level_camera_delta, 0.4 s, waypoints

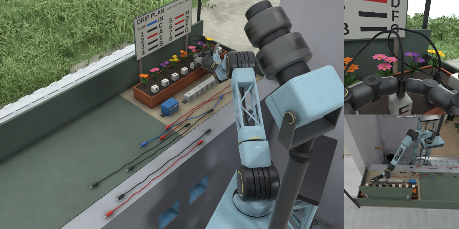R 183 1218 1976, -32 10 94, 95 -1 32, 8, tips 0 -17 157, 30 102 174, 0 14 158, -30 94 176. Camera 2276, 0 65 76, 100 0 0

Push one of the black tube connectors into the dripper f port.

R500510500500500500492t500515491i500505497m500476485r500500500
